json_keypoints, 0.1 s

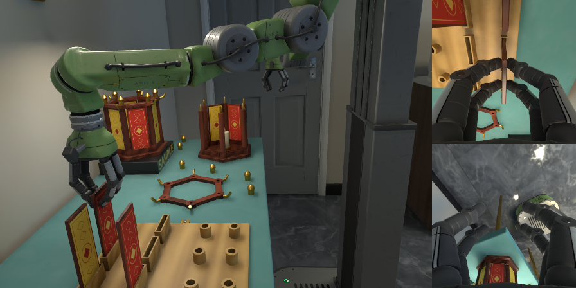R 152 -615 192, 0 0 -100, -90 43 0, 51, tips 18 -33 147, 18 33 147, -18 32 146, -18 -32 146. L 582 460 155, 0 0 -100, 100 -1 0, 2, tips 18 9 147, 18 -9 147, -18 -9 147, -18 9 147. Base. Camera 264 1043 455, 12 -94 -31, -99 -10 -6
{"right": {"points": [151.7, -614.6, 311.6, 183.8, -630.0, 191.7, 120.2, -599.5, 191.5], "thumb": [18.3, -33.4, 146.6], "index": [18.4, 33.2, 146.5], "middle": [-18.4, 32.5, 146.4], "ring": [-18.4, -32.4, 146.3]}, "left": {"points": [581.6, 459.6, 274.5, 593.4, 459.6, 154.6, 570.9, 459.8, 154.5], "thumb": [18.4, 9.2, 146.8], "index": [18.4, -9.3, 146.7], "middle": [-18.4, -8.7, 147.2], "ring": [-18.4, 9.4, 146.9]}, "base": [0.0, 0.0, 0.000]}

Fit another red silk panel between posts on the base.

{"right": {"points": [151.7, -614.4, 311.7, 183.8, -630.0, 191.8, 120.2, -599.5, 191.5], "thumb": [18.3, -33.9, 146.5], "index": [18.4, 33.1, 146.6], "middle": [-18.4, 32.4, 146.3], "ring": [-18.4, -32.8, 146.1]}, "left": {"points": [581.8, 459.5, 278.7, 592.4, 459.5, 158.8, 572.4, 459.7, 158.7], "thumb": [18.4, 0.0, 142.0], "index": [18.4, 4.1, 140.1], "middle": [-18.4, 4.0, 139.8], "ring": [-18.4, -4.3, 139.6]}, "base": [-0.1, -0.1, 0.000]}
